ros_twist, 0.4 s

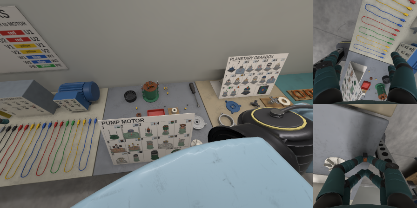R 47 -334 29, 4 34 -94, -99 11 0, 4, tips 19 -10 130, 19 11 131, -19 5 130, -19 -5 130. L 398 382 354, 0 0 -100, 100 0 0, 112, tips 19 66 131, 19 -66 131, -19 -66 131, -19 66 131. Base. Head -26 57. Camera 114 -31 685, 49 -23 -84, -43 -90 0

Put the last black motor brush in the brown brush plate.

right_twist: {linear: {x: 0.138, y: -0.009, z: 0.083}, angular: {x: 0.02, y: -0.01, z: -0.13}}
right_gripper: {position: 0.000}
right_thumb: {thumb_x: 0.000, thumb_y: 0.000, thumb_z: 0.000}
right_index: {index_x: 0.000, index_y: 0.000, index_z: 0.000}
right_middle: {middle_x: 0.000, middle_y: 0.000, middle_z: 0.000}
right_ring: {ring_x: 0.000, ring_y: 0.000, ring_z: 0.000}
left_twist: {linear: {x: 0.000, y: 0.000, z: 0.000}, angular: {x: 0.00, y: 0.00, z: 0.00}}
left_gripper: {position: 0.112}
left_thumb: {thumb_x: 0.000, thumb_y: 0.000, thumb_z: 0.000}
left_index: {index_x: 0.000, index_y: 0.000, index_z: 0.000}
left_middle: {middle_x: 0.000, middle_y: 0.000, middle_z: 0.000}
left_ring: {ring_x: 0.000, ring_y: 0.000, ring_z: 0.000}
cmd_vel: {linear: {x: 0.000, y: 0.000}, angular: {z: 0.000}}
head: {pan: 0.00, tilt: 0.00}
